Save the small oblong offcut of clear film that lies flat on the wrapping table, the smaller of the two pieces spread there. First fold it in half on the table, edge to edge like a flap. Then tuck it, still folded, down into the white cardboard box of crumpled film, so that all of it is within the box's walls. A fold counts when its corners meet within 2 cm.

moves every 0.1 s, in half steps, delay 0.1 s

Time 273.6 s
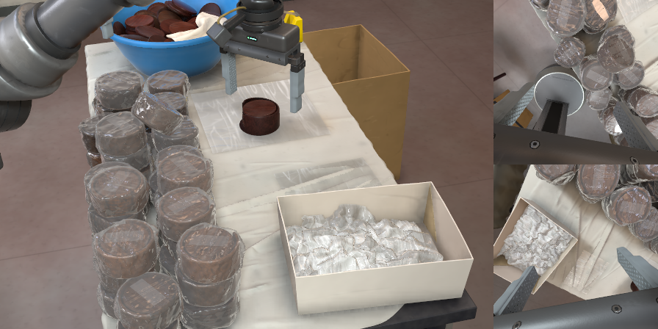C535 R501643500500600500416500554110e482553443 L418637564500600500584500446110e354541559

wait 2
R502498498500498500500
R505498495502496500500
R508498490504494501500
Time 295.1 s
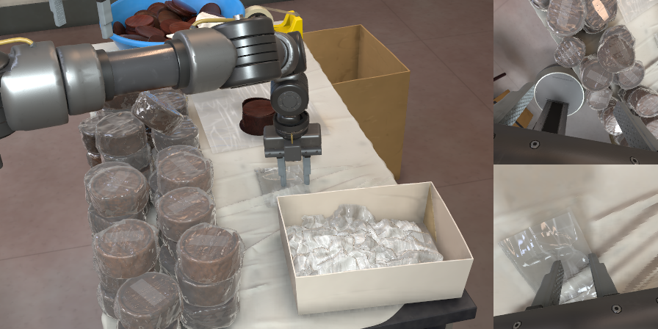C535 R516719548505600503600495496036e494619495 L418637564500600500584500446110e354541559

R516504497
R514504497
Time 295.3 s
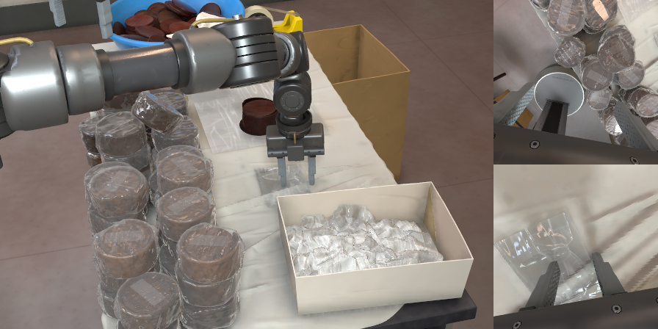C535 R518719548505600503600496496046e494619496 L418637564500600500584500446110e354541559

R510504498
hold
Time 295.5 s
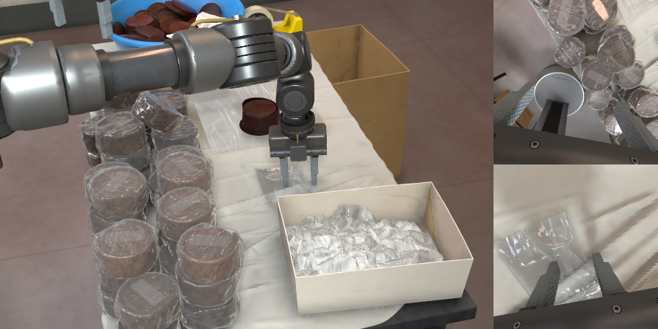C535 R519719548504600503600496496046e494619496 L418637564500600500584500446110e354541559

R502498500
R502492500
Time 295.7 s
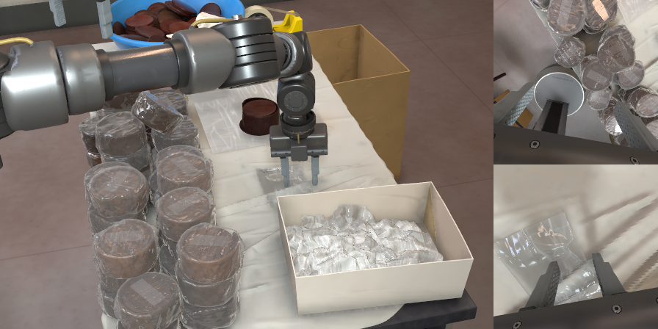C535 R519719548504600503600496496046e494619496 L418637564500600500584500446110e354541559

R498482498
R489472498502496500468e508470488
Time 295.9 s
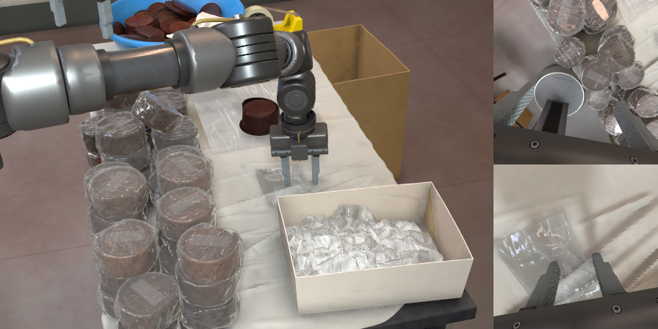C535 R519718547505600503600495495046e494619496 L418638564500600500584500446110e354541559

R475468496502490502500e511466482
R462470493502486502500e513472473
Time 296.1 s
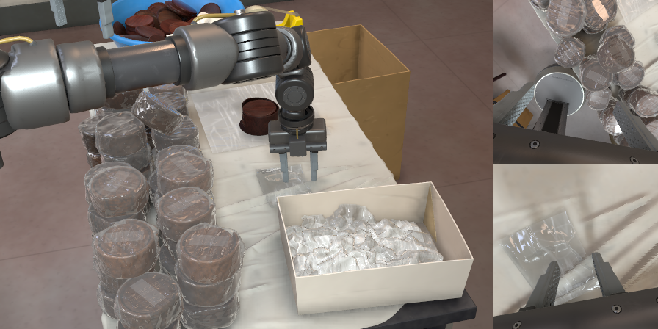C535 R518716547505600504600495496046e495616495 L418637564500600500584500446110e354541559

R450474491503482504500
R446474492505480505500
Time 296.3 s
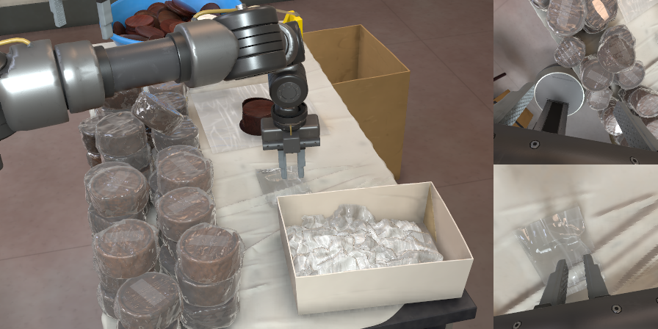C535 R515713547504600505600496501023e496614492 L418638564500600500584500446110e354542559

R445478490503480506500
R447478489503480506500
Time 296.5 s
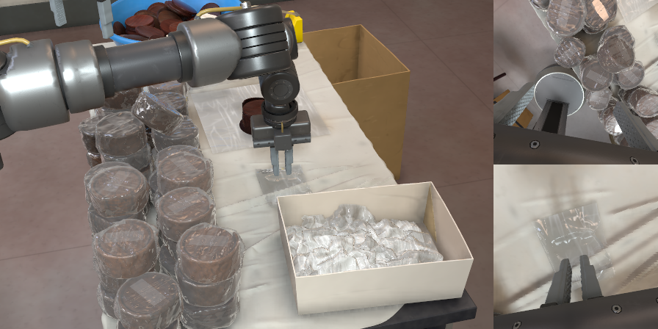C535 R509710546502600506600497508014e497611488 L418637564500600500584500446110e354541559

R458484493503484504500
R473490495501490504500
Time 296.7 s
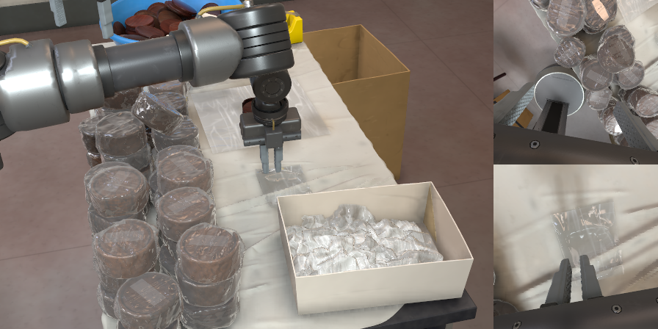C535 R503707545500600508599499516014e498610486 L418637564500600500584500446110e354541559

R486494499
R496498499500498502500
